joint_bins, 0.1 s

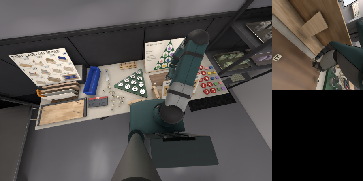R joints 23 59 91 64 151, 441 -157 86, 8 28 -96, -100 -1 -9, 2, tips 15 34 124, 16 59 125, 6 45 68. Torso joints 827. Base. Head -3 68. Camera -3 170 893, 37 -2 -93, -5 -100 0

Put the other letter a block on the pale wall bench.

121 122 139 118 113 0 128 128 128 128 128 128 128 128 127 128 128 128 128 128 128
